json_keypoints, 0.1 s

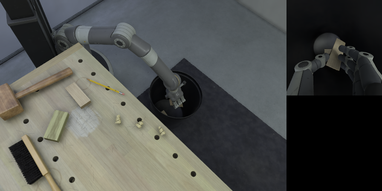R 638 -423 299, 26 -4 -97, 26 -96 11, 26, tips 0 -27 175, 30 22 178, 0 22 177, -30 30 179. Camera 118 -961 1664, 21 41 -89, 94 -32 7
{"arm": {"points": [607.5, -418.1, 415.3, 632.3, -401.0, 297.0, 644.2, -445.0, 302.0], "thumb": [0.0, -27.2, 175.5], "index": [30.3, 21.7, 177.5], "middle": [0.0, 21.9, 177.3], "ring": [-30.3, 29.9, 179.0]}}

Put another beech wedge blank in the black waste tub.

{"arm": {"points": [609.8, -417.3, 352.6, 635.9, -408.3, 234.9, 643.9, -437.5, 238.4], "thumb": [0.0, -21.8, 174.3], "index": [30.3, 21.5, 177.6], "middle": [0.0, 21.2, 177.3], "ring": [-30.3, 20.9, 177.0]}}
